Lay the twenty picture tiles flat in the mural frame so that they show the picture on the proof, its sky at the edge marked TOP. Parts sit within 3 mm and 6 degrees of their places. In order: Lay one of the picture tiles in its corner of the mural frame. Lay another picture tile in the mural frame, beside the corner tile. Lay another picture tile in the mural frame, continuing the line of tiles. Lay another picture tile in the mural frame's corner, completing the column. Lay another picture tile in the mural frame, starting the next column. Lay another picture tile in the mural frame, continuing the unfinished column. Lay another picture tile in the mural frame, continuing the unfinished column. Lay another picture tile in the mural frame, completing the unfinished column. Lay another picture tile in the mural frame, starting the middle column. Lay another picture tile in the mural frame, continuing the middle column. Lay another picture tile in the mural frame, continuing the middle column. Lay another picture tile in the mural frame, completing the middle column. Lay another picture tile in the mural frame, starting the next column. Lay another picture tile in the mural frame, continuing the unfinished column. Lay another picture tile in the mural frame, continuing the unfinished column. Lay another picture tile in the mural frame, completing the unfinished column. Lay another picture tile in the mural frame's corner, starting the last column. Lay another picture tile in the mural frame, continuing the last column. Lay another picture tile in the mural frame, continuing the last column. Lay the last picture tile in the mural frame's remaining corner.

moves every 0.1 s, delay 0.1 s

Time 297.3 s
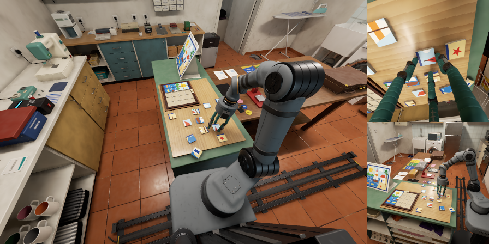C553 R547653359483599496566509426056e566545313 E490552

R497485507500503500500
R492488515500507499500
R485491530500514499500
R479492544501521499500
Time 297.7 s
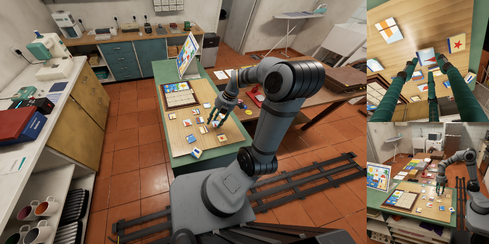C553 R544648366484599498558508419056e564545316 E490552

R475493553501526499500
R473495557502528499500
R473495559503529499500
R473496560504529500500e479516535
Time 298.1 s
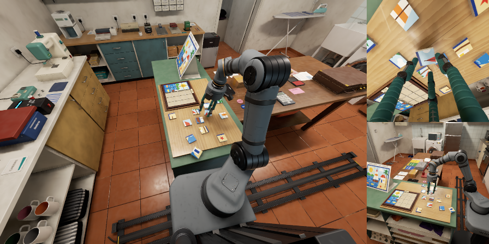C553 R532645389486599505521508402056e554550331 E490552

R474496559504529501500
R474497559504529501500
R474498560504529502500
R474500559504528502500
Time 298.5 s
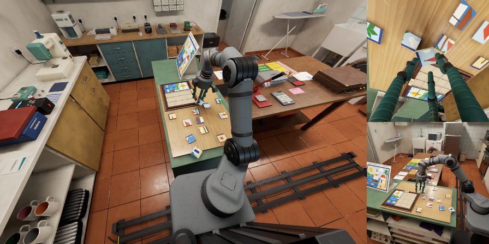C553 R521644414489599513478510403056e543559348 E490552

R476500558505528503500
R477501557505528504500
R479502552505525504500
R481504545505522503500
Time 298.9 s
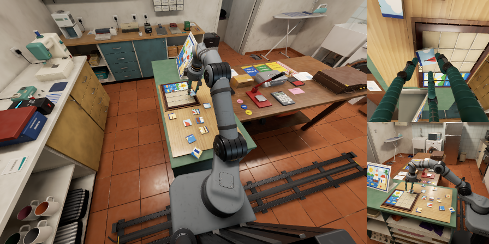C553 R510645437491597521441512420056e531574364 E490552

R487506533504516502500
R492508520503510501500
R498505510
R500501504
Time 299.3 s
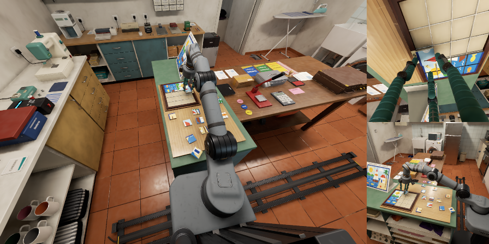C553 R506648447493596525428513432056e524584370 E490552

hold
hold
R500503501
R501506502
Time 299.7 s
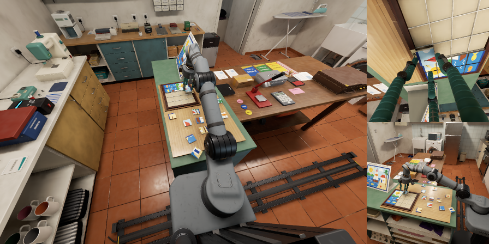C553 R506648447493596526428513432056e524585371 E490552

R500508502
R500507501
R500505500
R500504500500500500510
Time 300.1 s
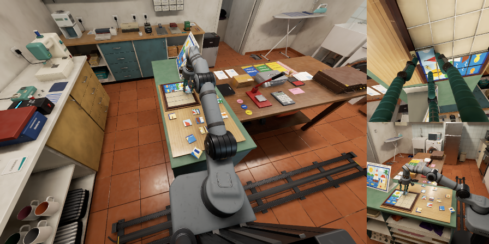C553 R506651448493596526428513432056e524585371 E490552

R500502500500500500508
hold
hold
R500499500500500500505
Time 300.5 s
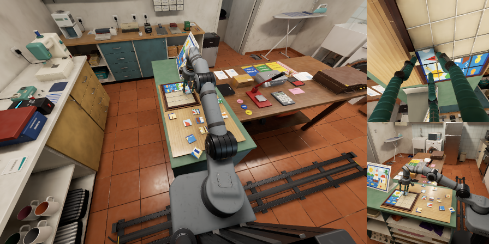C553 R506652448493596526428513431065e524586371 E490552

R500494500
R501489499500501501500
R505487495499504501500
R511489489498507501500
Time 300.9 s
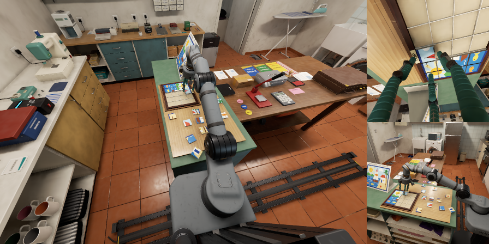C553 R507648447493596526427512433069e525584371 E490552

R521492479497514501500
R530494469496521502500
R537495462496526502500e528464471
R540496458495528502500
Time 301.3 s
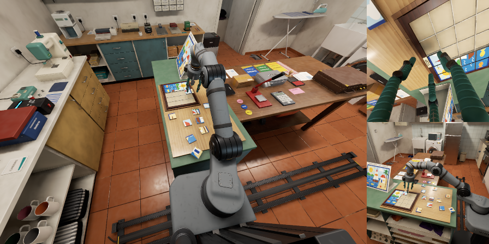C553 R519645436498597523410508456070e534569361 E490552

R541498457495528502500
R540499457495529501500
R540501457495529501500
R540502458496529500500
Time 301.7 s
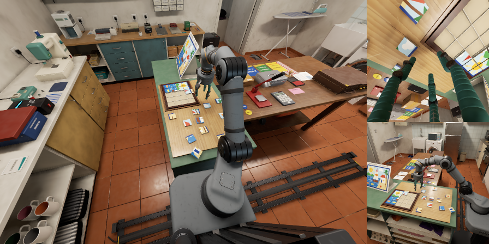C553 R537644418504598517400504498070e545557348 E490552

R541503458496529499500
R541503458497529499500
R540504459497529499500
R540506459498529498500
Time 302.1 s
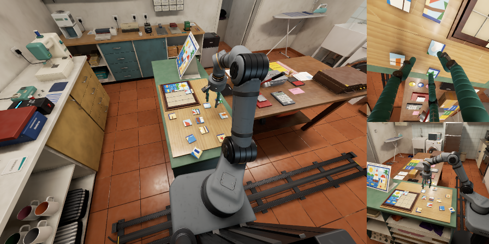C553 R555645400511599511408505540070e552550337 E490552

R537507463498527498500
R531507468499523498500
R522509478499516498500
R513510486499509499500
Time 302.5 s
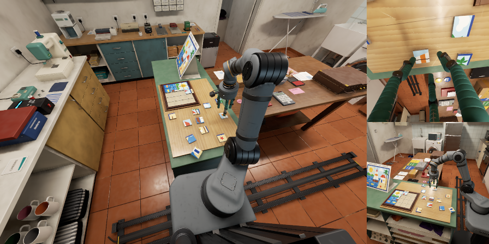C553 R568649387516599506427508568070e557547330 E490552

R506507494499504499500
hold
hold
hold
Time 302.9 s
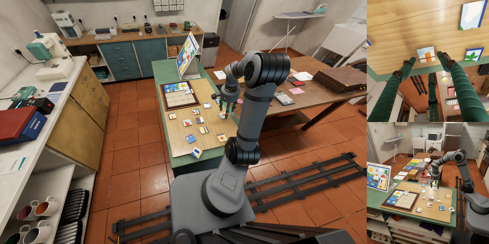C553 R570650385517598505430509570070e558548330 E490552

R500506501500501500500
R500511501
R500511500
R500507500500500500482
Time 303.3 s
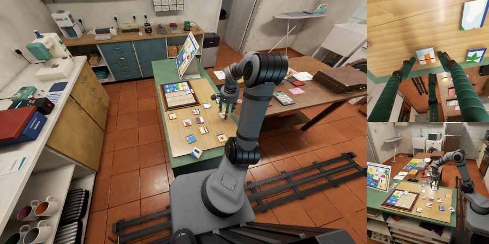C553 R570654385517598504430509571070e558548332 E490552

R500503500
hold
hold
hold
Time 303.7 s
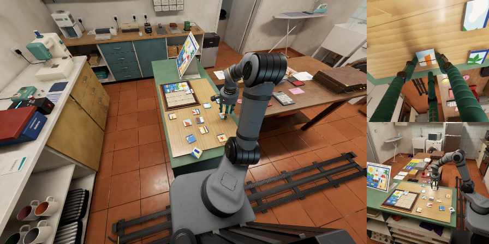C553 R570655385517598504430509571057e558549332 E490552

hold
R500498500
R500492500
R499487501
R495486505500497501500
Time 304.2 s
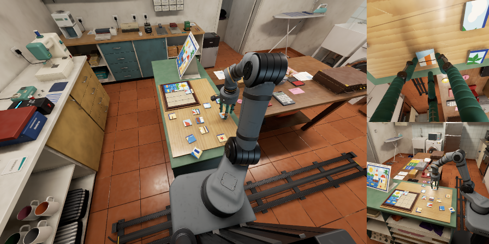C553 R570652385517598505430509571056e558548331 E490552

R488488511499492501500
R476490521499485501500
R465492530500479501500
R457494537501474502500
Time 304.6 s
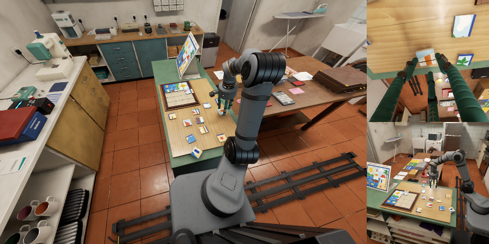C553 R562647392514599506419508559056e553549334 E490552

R454494540501472502500
R452495541502471502500
R452496540502471501500
R451496540503470501500
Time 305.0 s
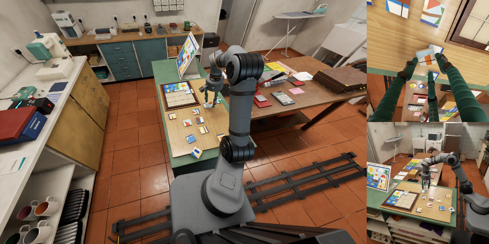C553 R542645408508599512402505520056e544555345 E490552

R451497540504470501500
R450498540505471500500
R451498539505471500500
R450499539505471499500
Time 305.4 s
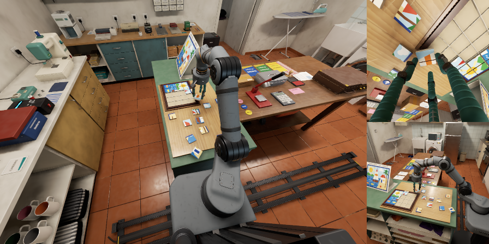C553 R520644425501598518403505477056e533564356 E490552

R452501538506472499500
R455502535506474498500
R462503530506478498500
R473506521505485499500
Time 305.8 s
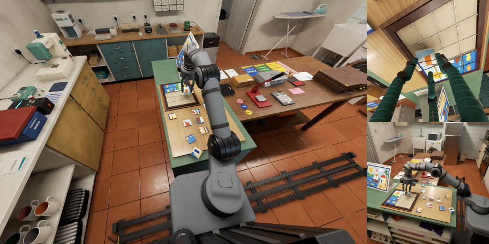C553 R500645439494597523420510440056e520578366 E490552

R484507513503491499500
R494504507502496500500
hold
R501500501
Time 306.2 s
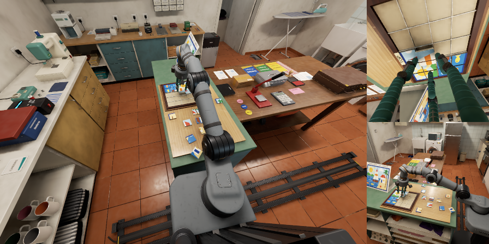C553 R494647444492596526428513432056e517583368 E490552

R501499500500500500500
R500500500
R500501500
R500504499499500500500
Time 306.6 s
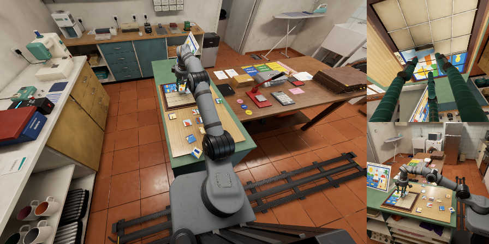C553 R494647444492596526428513432056e517583369 E490552

R500507499
R500509500499500499500
R500508499500500499510
R500504499500500500508
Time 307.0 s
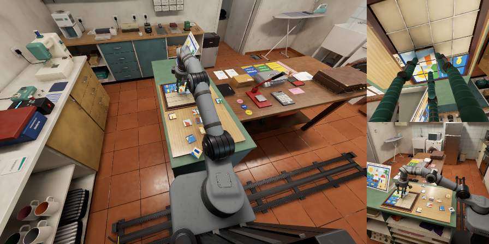C553 R494650444493597525428513432057e517584369 E490552

hold
hold
R499500500500500500505
R499495500
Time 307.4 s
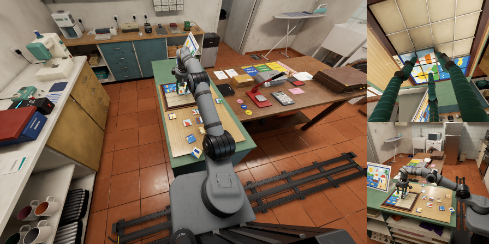C553 R494651444493597525428512432065e517584369 E490552

R501489499
R504487494
R507487485
R513490471499501500500e521465477
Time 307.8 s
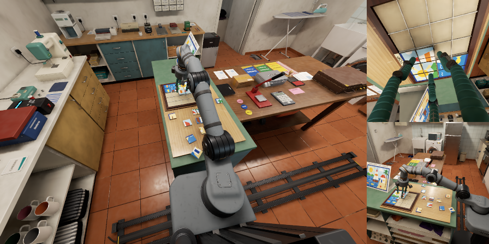C553 R495647442493596525428513432070e519578366 E490552

R519494458498501500500e528461468
R524497448497501500500e532460460
R526498441497501500500
R527500438496502499500
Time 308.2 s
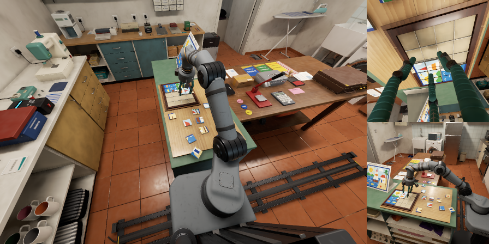C553 R503644424494597524427512433070e532561349 E490552

R528502437496502499500
R527504438495501499500
R527506438495501499500
R525507443496501499500
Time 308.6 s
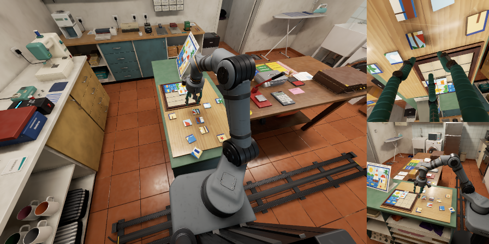C553 R515645398495598521426511434070e544549330 E490552

R522509450496501499500
R516511463
R510513477497501500500
R505510489
